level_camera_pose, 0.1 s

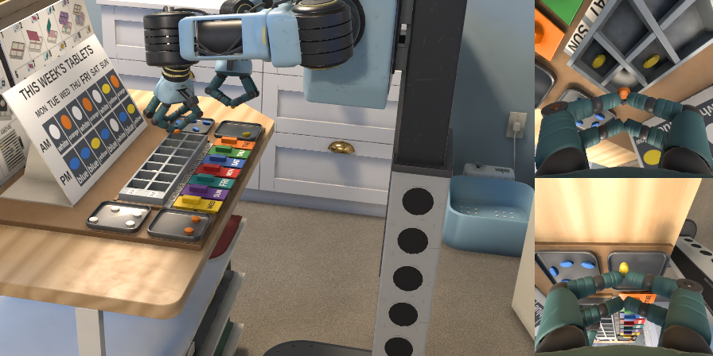R -62 652 1722, -5 96 -27, 99 0 -17, 1, tips 19 -8 110, 19 9 110, -19 7 109, -19 -8 108. L -191 670 1634, -10 98 15, -83 0 -55, 5, tips 19 10 111, 19 -11 110, -19 -7 108, -19 7 108. Base. Camera 1492, 2 43 90, 100 -3 0
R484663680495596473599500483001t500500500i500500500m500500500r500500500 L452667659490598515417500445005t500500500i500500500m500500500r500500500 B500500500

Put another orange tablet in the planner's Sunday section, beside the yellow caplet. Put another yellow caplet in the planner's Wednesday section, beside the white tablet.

R485663680495596473599500483000t500502499i500497498m500500499r500501500 L452668658490598515417500445000t500498499i500504498
